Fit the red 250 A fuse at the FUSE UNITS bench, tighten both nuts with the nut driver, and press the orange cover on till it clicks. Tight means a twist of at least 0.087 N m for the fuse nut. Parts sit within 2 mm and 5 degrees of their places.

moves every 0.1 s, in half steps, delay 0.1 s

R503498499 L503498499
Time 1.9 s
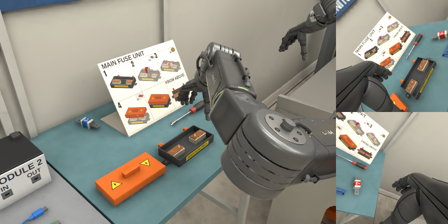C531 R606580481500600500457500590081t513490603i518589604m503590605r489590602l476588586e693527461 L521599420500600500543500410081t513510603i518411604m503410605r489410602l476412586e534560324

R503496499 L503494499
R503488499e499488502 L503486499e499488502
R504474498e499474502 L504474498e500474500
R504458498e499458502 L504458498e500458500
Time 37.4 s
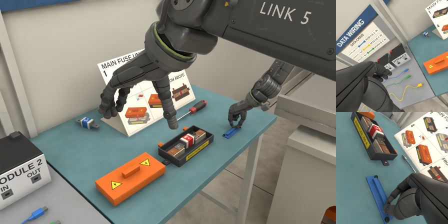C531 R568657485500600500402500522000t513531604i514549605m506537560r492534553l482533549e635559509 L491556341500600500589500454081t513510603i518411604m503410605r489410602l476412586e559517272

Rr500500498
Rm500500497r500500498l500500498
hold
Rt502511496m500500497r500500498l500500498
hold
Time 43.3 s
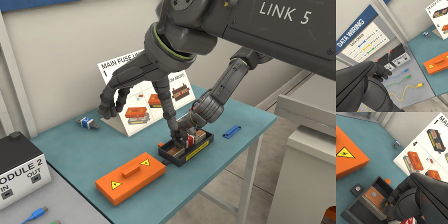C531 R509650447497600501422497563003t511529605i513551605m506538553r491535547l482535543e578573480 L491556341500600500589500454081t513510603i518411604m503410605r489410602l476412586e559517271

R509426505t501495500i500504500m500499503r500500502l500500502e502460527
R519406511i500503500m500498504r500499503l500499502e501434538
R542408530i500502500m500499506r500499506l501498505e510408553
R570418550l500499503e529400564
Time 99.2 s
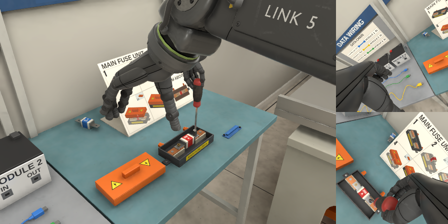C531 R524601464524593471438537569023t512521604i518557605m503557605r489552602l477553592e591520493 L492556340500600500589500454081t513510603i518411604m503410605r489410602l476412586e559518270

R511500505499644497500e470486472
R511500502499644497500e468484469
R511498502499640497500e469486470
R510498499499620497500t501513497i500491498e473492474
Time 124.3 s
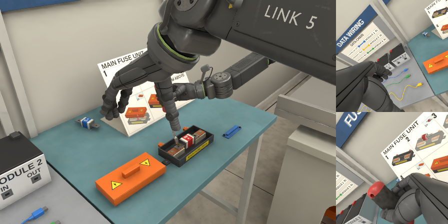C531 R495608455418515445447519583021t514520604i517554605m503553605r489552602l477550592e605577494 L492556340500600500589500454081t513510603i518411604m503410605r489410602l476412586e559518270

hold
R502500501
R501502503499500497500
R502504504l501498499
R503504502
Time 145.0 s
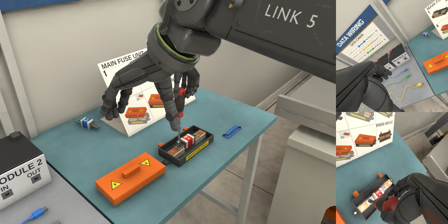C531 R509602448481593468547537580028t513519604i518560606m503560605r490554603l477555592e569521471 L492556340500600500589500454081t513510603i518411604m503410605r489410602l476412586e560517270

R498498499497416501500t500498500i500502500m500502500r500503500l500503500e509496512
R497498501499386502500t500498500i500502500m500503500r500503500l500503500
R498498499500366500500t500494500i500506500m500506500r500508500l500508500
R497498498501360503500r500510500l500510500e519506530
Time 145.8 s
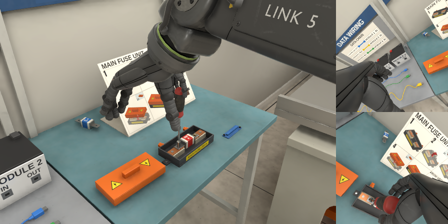C531 R509601447529592475430538560042t513512604i518567606m503567605r490567603l477569592e575523479 L492556340500600500589500454081t513510603i518411604m503410605r489410602l476412586e560518270

R501498494501358503500e511534525
R504500493499358502500
R506500494499356502500
R508500495499356502500e498546508
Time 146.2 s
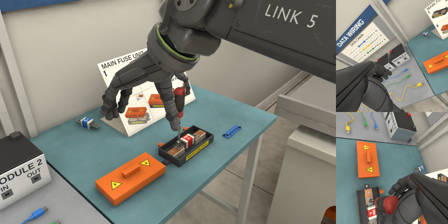C531 R509601447537593506409538486042t513512604i518567606m503567605r490567603l477569592e577529484 L492556340500600500589500454081t513510603i518411604m503410605r489410602l476412586e560517270

R509498496499356502500e491542499
R509498496499356502500e486540492
R511500497500356500500e485538486
R510500499500356500500e477528477
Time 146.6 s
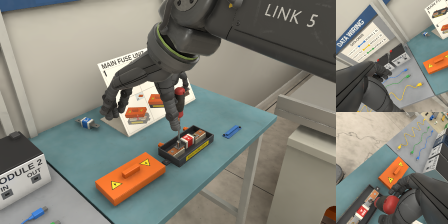C531 R510601447519593532452537421042t513512604i518567606m503567605r490567603l477569592e575536483 L492556340500600500589500454081t513510603i518411604m503410605r489410602l476412586e560517270

R511500502500356500500e475496468
R510498503500356500500e470460456
R510498506499356502500e472458457
R509496505500362500500e477462458
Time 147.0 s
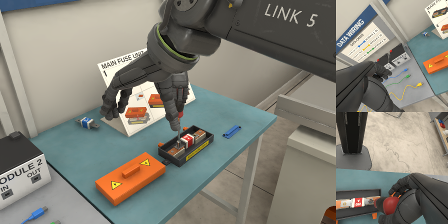C531 R510602447488593535530537412042t513512604i518567606m503567605r490567603l477569592e571533477 L492556340500600500589500454081t513510603i518411604m503410605r489410602l476412586e560517270

R509498505500384500500e483482471
R506498506500414500500t500504500i500497500m500497500r500497500l500498500e488482477
R504500505500446500500t500506500i500495500m500492500r500495500l500493500
R502500504502470501500i500495500m500495500r500495500l500490500
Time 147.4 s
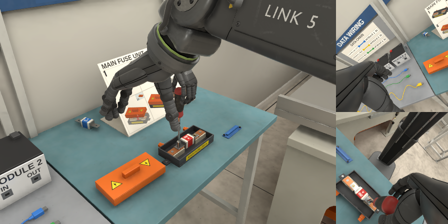C531 R510601447469593520577537449039t513514604i518565606m503565605r490566603l477568592e569529474 L492556340500600500589500454081t513510603i518411604m503410605r489410602l476412586e560518270

R503498502t500504500i500494500m500495500r500494500l500497500
R504498500500500500500t500503500i500494500m500496500r500494500l500496500
R503498499500524500500t500503500
R503498499500550500500t500504500
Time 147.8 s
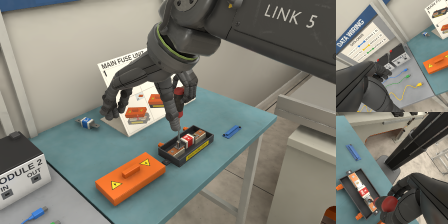C531 R510601447467593518581537454027t513519604i518558606m503558605r490558603l477560592e569529473 L492556340500600500589500454081t513510603i518411604m503410605r489410602l476412586e560518270

R501498498500588500500i500497499r500495500l500495500e506492506
R499500497500616500500t501509498i500493498m500498499
R498498496500634500500t502515496i500490497m500496499l500496500
R495498497500642500500t502516495m500496498
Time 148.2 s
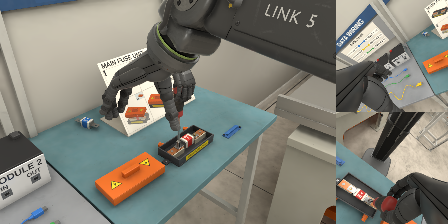C531 R510602447482593533546538420024t512521604i518557605m503557605r490553603l477555592e570528475 L492556340500600500589500454081t513510603i518411604m503410605r489410602l476412586e560517270

R495498497499644502500i499489497m500494498r500498500l500498500
R495498501499644502500
R496498502499644502500i499488497e515470509
R497498505500644500500e515476509
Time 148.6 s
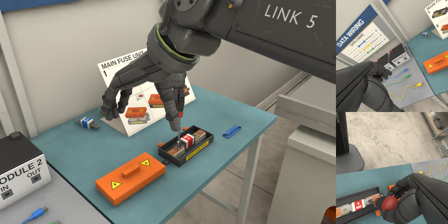C531 R509602447513593535468538413022t513522604i518557605m503557605r490551603l477553592e573523477 L492556340500600500589500454081t513510603i518411604m503410605r489410602l476412586e560518270

R499498506500642500500e514486511
R498498508500642500500e510494511
R499498509500644500500e506496506
R500498507500644500500t502513497i499489498e500490496
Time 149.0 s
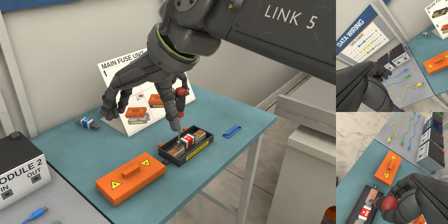C531 R509601447536593513413538467023t513522604i518557605m503557605r490551603l477553592e576521480 L492556340500600500589500454081t513510603i518411604m503410605r489410602l476412586e560518270

R502500508502644501500i499490497e495496492
R505498508502644501500t502512497
R508500507501644498500t501510498i500492498m500496499e487500483
R508498507501644498500t501509498e483500478
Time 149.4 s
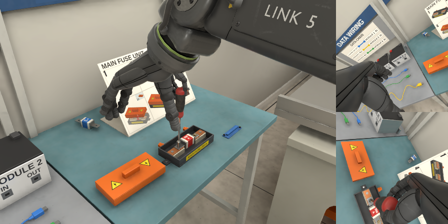C531 R509601447532593481419537545023t513522604i517557605m503557605r490551603l477553592e575520478 L492556340500600500589500454081t513510603i518411604m503410605r489410602l476412586e560518270

R509500505501644498500t501511498i500491498e479492466
R511500505501644498500e476492462
R512500503499644497500e476496462
R512498500498640499500t502510498i499492498e477500465
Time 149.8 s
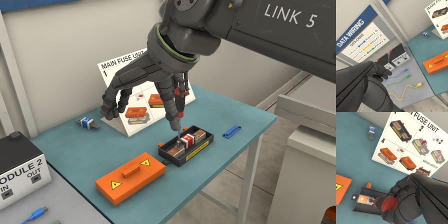C531 R509602448507593463482538591023t512521604i518556605m503557605r490551603l477553592e572518473 L492556340500600500589500454081t513510603i518411604m503410605r489410602l476412586e560518270

R510498499499620497500t502509498i499493498
R508500498501594498500t502508498
R507500500500558500500m501497499
hold
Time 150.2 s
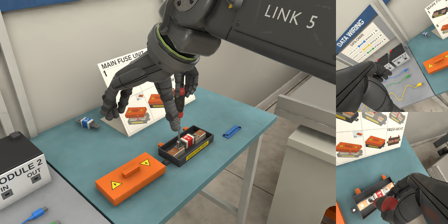C531 R509602448482593467544537582023t513521604i518557605m503557605r490551603l477553592e569519469 L492556340500600500589500454081t513510603i518411604m503410605r489410602l476412586e560518270

R504498500498508499500t501511497i500492498m501496499
Rt502514497i500490498
Rt502515496i499490497
Rm500495498
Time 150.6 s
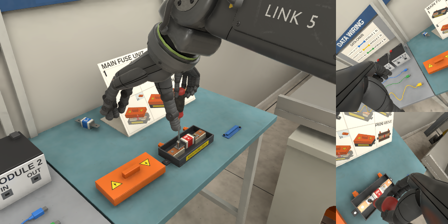C531 R510601448480593469550537578023t513522604i518557606m504557605r490551603l477553592e569519469 L492556340500600500589500454081t513510603i518411604m503410605r489410602l476412586e560518270

Rt501512497i499491497
Rt501510498i500492498m500495499
R503500499i500491498
Rt501511498
R503500499
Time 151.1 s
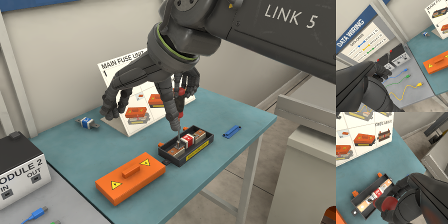C531 R509601448481593468550537578023t513521604i518557605m503557605r490551603l477553592e569519469 L492556340500600500589500454081t513510603i518411604m503410605r489410602l476412586e560518270

Rt501510498i499492498m500496499
Rt501508498i499493498m500497499
Rt501506499i499494499m500498499
Rt501505499i500495499
R503500502499498502500t500503500i500497500m500499500
R502500504499496502500t500501500i500499500m500500501
R502500504499484502500t500499500i500501500m500501500r500501500l500501500
R501500503499466502500i500502500m500502500r500502500l500502500
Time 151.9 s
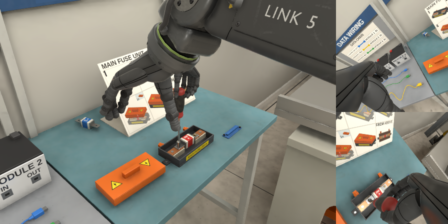C531 R509601448481593468548537579025t513519605i518557606m503557606r490551603l477553592e569519469 L492556340500600500589500454081t513510603i518411604m503410605r489410602l476412586e559518270

R499500502499438502500t500499500i500502500m500503500r500503500l500503500
R497498501499406502500t500498500i500503500m500503500r500504500l500504500e510498515
R497498498499382502500t500492500i500509500m500508500r500509500l500510500
R496498500502368501500r500513500l500511500e519518537
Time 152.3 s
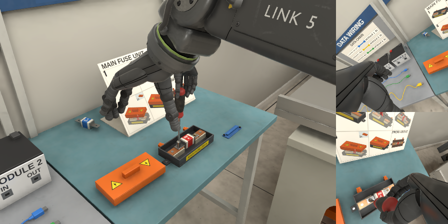C531 R509602448495592462512538592030t513517604i518561606m503560605r490555603l477557592e571519472 L492556340500600500589500454081t513510603i518411604m503410605r489410602l476412586e559518270

R497498498502364501500t500496500i500505500r500510500l500510500
R498498499501364503500r500506499
R498498496499364502500e518520532
R500500496499364502500
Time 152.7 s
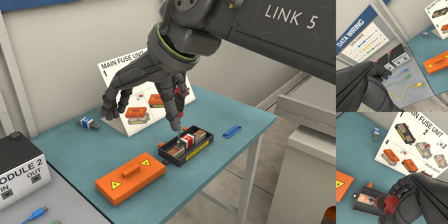C531 R509601447524593471441538571042t513512604i518567606m503567605r490566602l477568592e575523479 L492556340500600500589500454081t513510603i518411604m503410605r489410602l476412586e560518270

R500498493499364502500
R501498494501366503500e510532522
R503498495501366503500
R506500494499364502500e503534511
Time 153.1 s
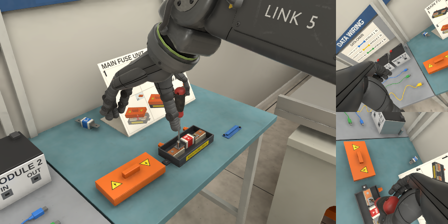C531 R509601447537593498407537505042t513512604i518567606m503567605r490567602l477569592e577528483 L492556340500600500589500454081t513510603i518411604m503410605r489410602l476412586e560518270

R508500495499364502500
R508500495499364502500
R509500496499364502500e489542495
R511500497500362500500e483528485
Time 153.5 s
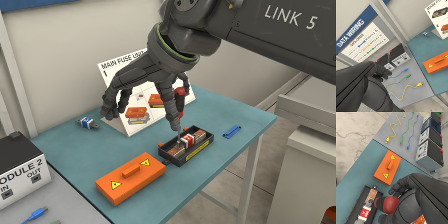C531 R509602447527593526433537436042t513512604i518567606m503567605r490567602l477569592e576535484 L492556340500600500589500454081t513510603i518411604m503410605r489410602l476412586e560518270

R510498499500362500500e480520479
R510498499501362503500e476508474
R511500502499364502500e474480466
R510500503499364502500e473466460
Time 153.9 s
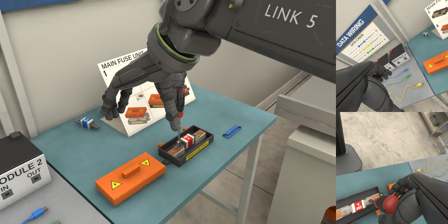C531 R510602447499593537502537407042t513512604i518567606m503567605r490567602l477569592e573536480 L492556340500600500589500454081t513510603i518411604m503410605r489410602l476412586e560518270

R509498505502364501500e475466459
R509498505502364501500e477470460
R508498507502378501500e481472465
R506498506500404500500e488482477
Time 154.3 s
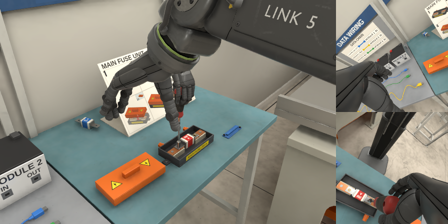C531 R510602447471593524569538438042t513512604i518567606m503567605r490567602l477569592e569529474 L492556340500600500589500454081t513510603i518411604m503410605r489410602l476412586e560518270

R504498505500434500500t500506500i500494500m500495500r500495500l499497500e490494485
R502498504500462500500i500489500r500490500l499491500
R503498502502480501500i500494500m500495500r500495500l500491499
Rt500504500i500495500m500495500r500496500l500497499
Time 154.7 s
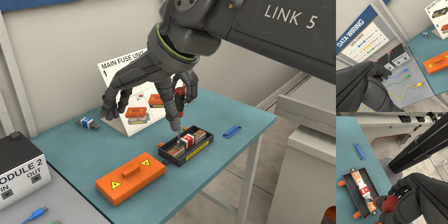C531 R510602447464593512587537468032t513516605i518560606m503562605r490561602l477563592e569528473 L492556340500600500589500454081t513510603i518411604m503410605r489410602l476412586e560518270

R503498499500510500500t500501500i500496499m500499500r500496500l500497500
R503500499500534500500t500507498i500492498m500499499r500494500l500496500
R501500498500566500500t501514497i500489497m500498499l500495500e503498502
R502498497500598500500t502519495i499488497m500497499
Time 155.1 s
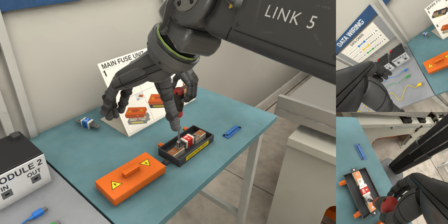C531 R510602447466593515584538460029t512517604i518559606m503560605r490555602l477557592e569529473 L492556340500600500589500454081t513510603i518411604m503410605r489410602l476412586e560518270

R500498496500622500500t502514497i499490498e506492509
R498498496498632499500t503514496i499488497
R497498498497636501500t503515497i499487497m500497499
R496498500499636502500
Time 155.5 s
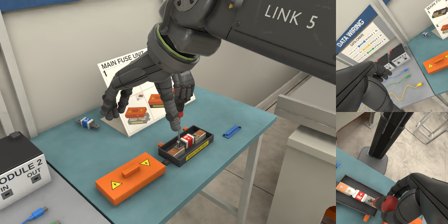C531 R510602447485593534537537415027t512520604i518559606m503559605r490554602l477556592e571527475 L492556340500600500589500454081t513510603i518411604m503410605r489410602l476412586e560518270

R496498500499636502500
R495498501500636500500e514478511
R496498502500636500500e514480511
R497500505499636502500e512486512
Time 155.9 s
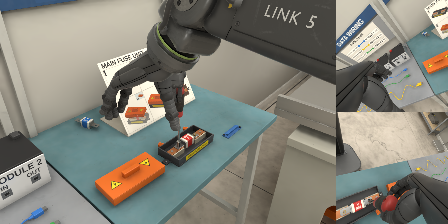C531 R509602447515593534463538415027t512520604i518560606m503559605r490554602l477556592e573523477 L492556340500600500589500454081t513510603i518411604m503410605r489410602l476412586e560518270

R499498506499636502500e513488513
R499498506497636501500e509490508
R500498507498638499500e505494503
R500500507500638500500e500500500
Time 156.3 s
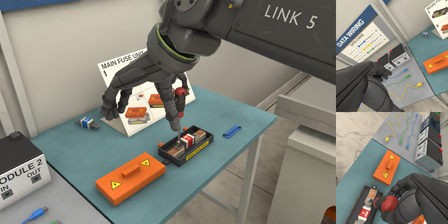C531 R509602447536593508410537478027t512520604i518559606m503559605r490554602l477556592e576521479 L492556340500600500589500454081t513510603i518411604m503410605r489410602l476412586e559518270

R502500508500638500500
R505500508500638500500e491496488
R506498509500636500500e487496483
R508500507501636498500e485504482
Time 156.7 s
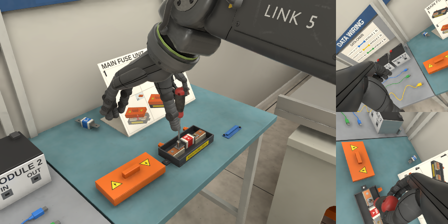C531 R509602447532593481418537544027t512520604i518559606m503559605r490554602l477556592e575520478 L492556340500600500589500454081t513510603i518411604m503410605r489410602l476412586e560518270

R509500505499636497500e483512482
R510500503499638497500
R510500503499638497500
R512500500499638497500e477498465
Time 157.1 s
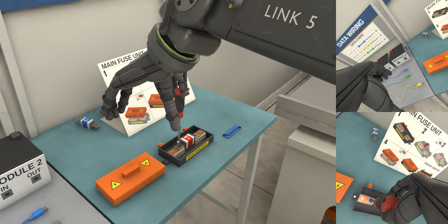C531 R509602448508593463477538590027t512520604i518559606m503559605r490554602l477556592e572521475 L492556340500600500589500454081t513510603i518411604m503410605r489410602l476412586e560518270

R512500500498624499500e480494467
R511498497498602499500
R508498498498570499500
R504500500498538499500
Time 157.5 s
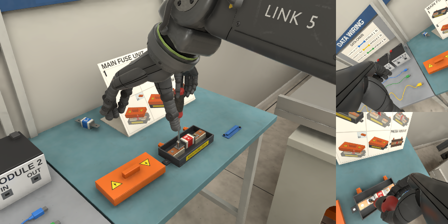C531 R509602448483592466540538583027t512520604i518560606m503559605r490554602l477556592e570520471 L492556340500600500589500454081t513510603i518411604m503410605r489410602l476412586e560518270

Rt503509498i499490497m500498499
hold
hold
R503498499500500500500i500490498
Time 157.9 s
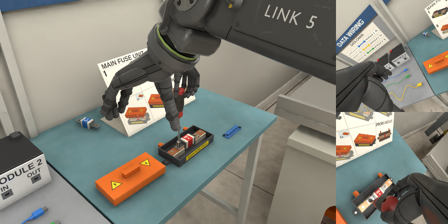C531 R509602448479593468550538578028t513519604i517559605m503559604r490554602l477556592e569521471 L492556340500600500589500454081t513510603i518411604m503410605r489410602l476412586e559518270

hold
hold
R506498501499498502500t501508499i499492499m500499500
R508498502499492502500t500503500i500497500
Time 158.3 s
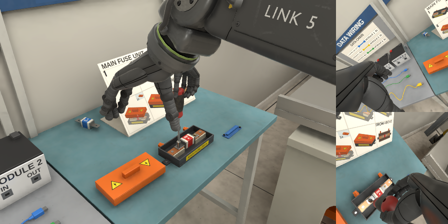C531 R509602448480593468550538578028t513519604i518559606m503559604r490554602l477556592e569520470 L492556340500600500589500454081t513510603i518411604m503410605r489410602l476412586e559518270

R503498502500474500500t500499500i500501500m500501500r500501500l500501500
R500498500500454500500t500499500m500502500r500502500l500502500
R496498500498420499500t500498500i500502500m500502500r500503500l500503500
R496498500500392500500t500498500i500502500m500503500r500503500l500503500e511498516
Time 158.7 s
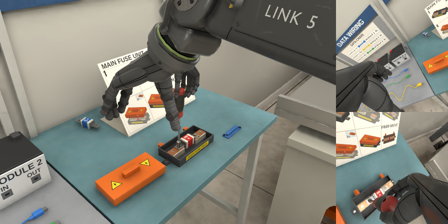C531 R509602448486593465534538586031t513517605i518561606m503560604r490555602l477557592e570521472 L492556340500600500589500454081t513510603i518411604m503410605r489410602l476412586e559518270

R496498500499374502500t500495499i500506499m500505500r500507500l500507500
R497498498499368502500t500495500r500510500l500509500e518500525
R497498498499364502500t500497500i500503500m500503501
R498498496501364503500l500505500
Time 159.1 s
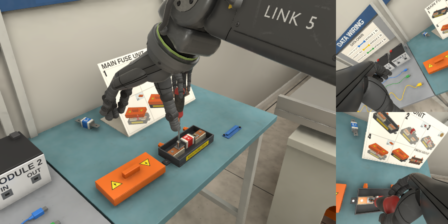C531 R509601447514592464466538586041t513513604i518567605m503565604r490564602l477565592e573521476 L492556340500600500589500454081t513510603i518411604m503410605r489410602l476412586e559518270

R499500495501364503500e516518528
R500500496499364502500m501501500
R501500494500364500500
R503498495499364502500e506534520
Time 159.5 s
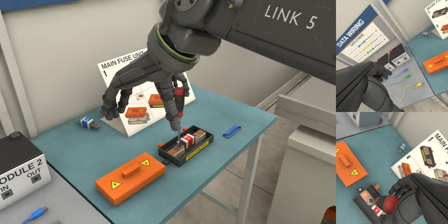C531 R509601447535593486414538533042t513512604i518567606m503566605r490567602l477568592e576525481 L492556340500600500589500454081t513510603i518411604m503410605r489410602l476412586e559518270

R503498495499366502500
R506498494499364502500
R508500495499364502500
R509500496499364502500e493544500
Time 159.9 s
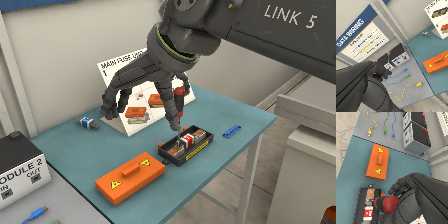C531 R509601447532593519421538451042t513512604i518567606m504567605r490567602l477568592e577532484 L492556340500600500589500454081t513510603i518411604m503410605r489410602l476412586e560518270

R509500496499364502500e487534490
R510498499499364502500e482532484
R510500499499364502500e484522481
R511498502499364502500e475496471
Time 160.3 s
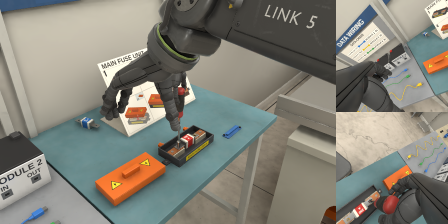C531 R510601447511593535472537411042t513512604i518567606m504567605r490567602l477568592e574537482 L492556340500600500589500454081t513510603i518411604m503410605r489410602l476412586e560518270

R511500502502364501500e473468460
R510498503502364501500e472462457
R509498505502364501500e475466459
R508498507500368500500e479468461
